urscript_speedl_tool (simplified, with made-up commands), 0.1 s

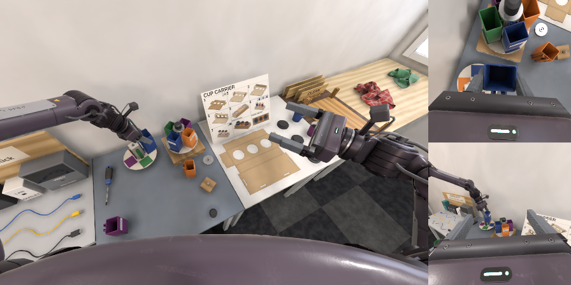R 172 295 276, -84 7 54, 54 -4 84, 110. L -307 576 438, 31 91 26, 67 -1 -75, 55. Base. Camera 791, 0 81 58, 100 0 0

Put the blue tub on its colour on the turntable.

right: speedl(in_tool([0.000, 0.000, 0.000, 0.00, 0.00, 0.00]), a=5)
right: rq_move(0)
left: speedl(in_tool([-0.016, -0.222, 0.004, 0.08, -0.02, -0.17]), a=5)
left: rq_move(158)
set_base([0.000, 0.000, 0.00])
